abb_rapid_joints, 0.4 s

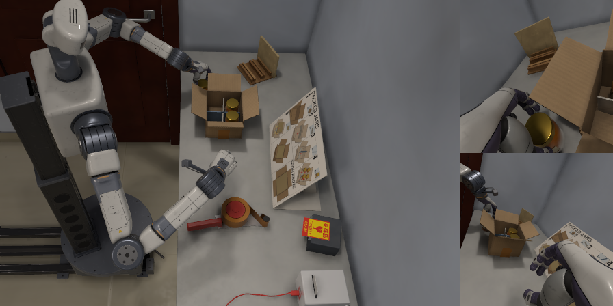R joints -8 54 15 121 91 -61 -16, 448 -284 222, 10 41 -91, 78 53 33, 31, tips 15 24 124, 24 70 126, 6 69 125, -10 41 66, -21 39 59. L joints 57 48 -77 104 29 -73 96, 587 227 87, 9 -15 -98, -87 -49 0, 62, tips 15 -8 124, 23 -85 126, 7 -85 125, -10 -40 66, -21 -39 60. Torso joints 748. Base. Camera 53 -1085 1550, 28 51 -81, 92 -39 7
T_ROB_R: MoveAbsJ [-7.9,54.3,15.4,120.7,91.3,-61.3,-16.1], vmax, fine, tool0;
T_ROB_R: g_MoveTo 30.5;
T_ROB_R: Set_thumb [15.0,23.8,124.4];
T_ROB_R: Set_index [23.5,69.6,125.7];
T_ROB_R: Set_middle [6.3,69.2,125.2];
T_ROB_R: Set_ring [-10.0,40.7,66.4];
T_ROB_R: Set_little [-21.1,39.4,59.4];
T_ROB_L: MoveAbsJ [57.3,48.4,-77.4,104.1,28.6,-73.1,95.5], vmax, fine, tool0;
T_ROB_L: g_MoveTo 62.0;
T_ROB_L: Set_thumb [15.4,-8.0,124.4];
T_ROB_L: Set_index [23.4,-85.3,125.7];
T_ROB_L: Set_middle [6.6,-84.7,125.0];
T_ROB_L: Set_ring [-9.7,-39.9,65.8];
T_ROB_L: Set_little [-21.0,-39.4,59.7];
Set_torso [747.7];
Set_base [0.0,0.0,0.0];

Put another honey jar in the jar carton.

T_ROB_R: Set_thumb [15.0,23.7,124.3];
T_ROB_R: Set_index [24.3,70.1,125.7];
T_ROB_R: Set_middle [6.3,69.1,125.2];
T_ROB_R: Set_ring [-10.0,40.6,65.9];
T_ROB_R: Set_little [-20.8,39.5,59.5];
T_ROB_L: g_MoveTo 51.2;
T_ROB_L: Set_thumb [15.0,-14.1,124.4];
T_ROB_L: Set_index [23.3,-79.6,125.7];
T_ROB_L: Set_middle [6.6,-77.6,125.0];
T_ROB_L: Set_ring [-9.7,-39.7,65.9];
T_ROB_L: Set_little [-21.7,-39.3,59.2];
